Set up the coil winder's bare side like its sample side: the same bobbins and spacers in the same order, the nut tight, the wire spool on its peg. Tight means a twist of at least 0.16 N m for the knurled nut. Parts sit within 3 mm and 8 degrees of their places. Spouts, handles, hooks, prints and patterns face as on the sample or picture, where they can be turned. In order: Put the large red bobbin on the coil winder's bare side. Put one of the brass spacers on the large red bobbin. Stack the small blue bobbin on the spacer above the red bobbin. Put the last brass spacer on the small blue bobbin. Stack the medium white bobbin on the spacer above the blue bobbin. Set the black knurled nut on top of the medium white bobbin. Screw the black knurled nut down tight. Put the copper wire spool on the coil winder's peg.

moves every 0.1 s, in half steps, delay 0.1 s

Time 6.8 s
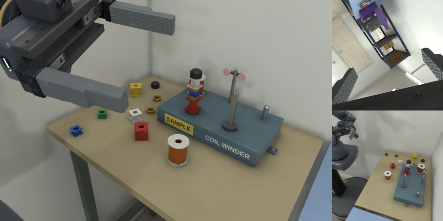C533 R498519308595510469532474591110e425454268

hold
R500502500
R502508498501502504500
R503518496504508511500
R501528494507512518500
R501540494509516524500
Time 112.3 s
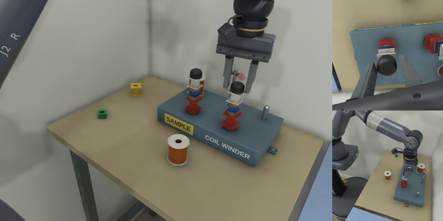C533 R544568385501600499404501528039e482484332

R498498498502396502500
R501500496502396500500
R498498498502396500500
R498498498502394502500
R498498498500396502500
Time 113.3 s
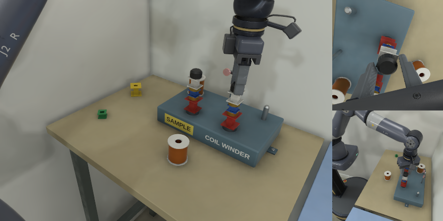C533 R544568385500600500512500401039e483484332

R500498498502394500500
R498498498502396500500
R498498498500396500500
R498498498500396500500
R498498498502394502500
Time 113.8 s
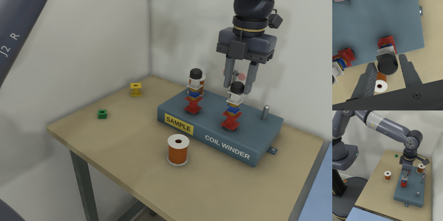C533 R544568385501600500594499466039e482484332

R498498498502396502500
R500500498502404500500
R498498500500442500500
R498498498500480500500
hold
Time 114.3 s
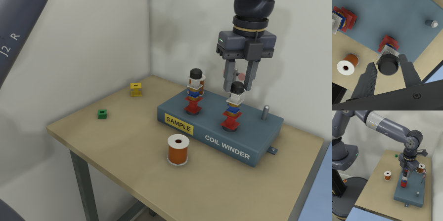C533 R544568385500600500598500521039e483484332

hold
R498498500500502500485
R498498500500510500500
R498498498500542500500
R496498497498576500500
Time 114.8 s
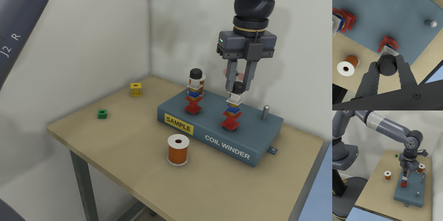C533 R544568385500600500600500507030e483484332

R496498497498590500500
R496498497498592498491
R496498497498592498500
R496498497500592500500
R496498497500594500500
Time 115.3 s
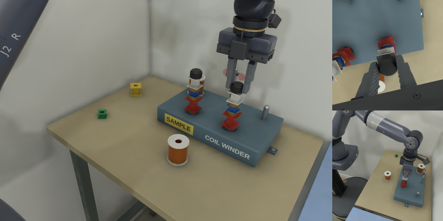C533 R545568385500600500571500429030e483484332

R496498497498594500500
R496498497498596498500
R498498500498586498500
R500498498500554500500
R500498498500520500500
